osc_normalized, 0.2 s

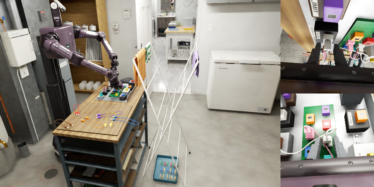R 570 45 51, 1 70 -71, 100 -1 0, 29. L 443 156 68, -2 -71 -71, 100 -2 0, 29. Base. Camera 1196 -1683 848, -21 88 -43, 98 22 -4

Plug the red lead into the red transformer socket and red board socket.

[-0.004, -0.024, 0.153, 0.000, 0.000, 0.000, 0.48, -0.001, 0.027, 0.138, 0.000, 0.000, 0.000, 0.48, 0.000, 0.000, 0.000]
